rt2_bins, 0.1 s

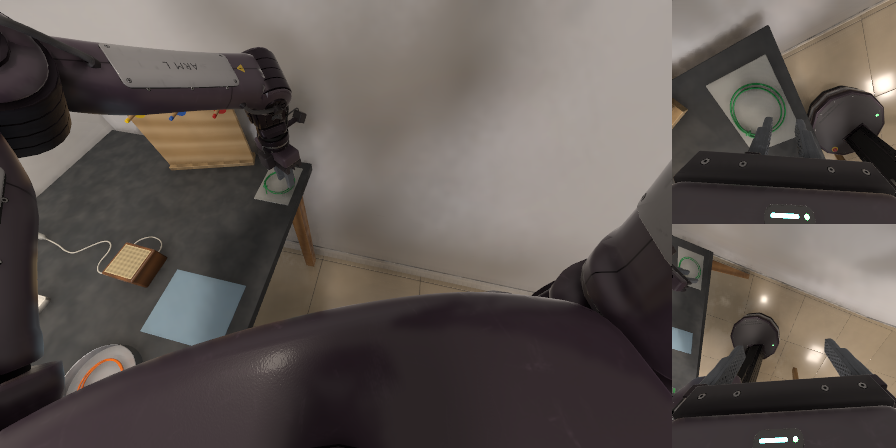R 407 -348 1266, 0 0 -100, 0 -100 0, 110. L 563 30 853, 0 0 -100, -82 -57 0, 31. Base. Camera 121 -15 1329, 49 -11 -86, -22 -98 0

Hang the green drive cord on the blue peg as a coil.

0 128 128 128 128 128 128 0 128 128 123 128 128 128 184 128 128 128
